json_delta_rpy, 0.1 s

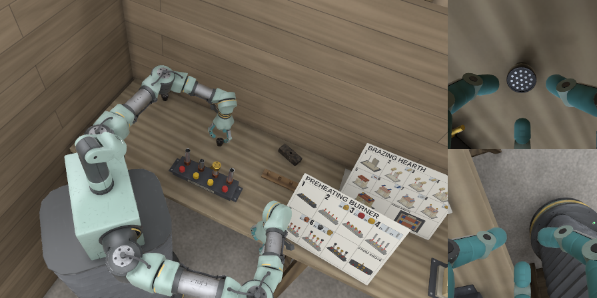R 516 -219 990, -1 0 -100, -100 1 1, 36, tips 0 -26 146, 23 13 146, -23 13 147. L 565 342 924, 0 0 -100, 72 70 0, 53, tips 0 35 147, 30 -17 147, -30 -17 147. Base. Camera 97 -568 2232, 28 51 -81, 93 -35 10

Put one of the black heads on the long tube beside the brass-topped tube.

{}
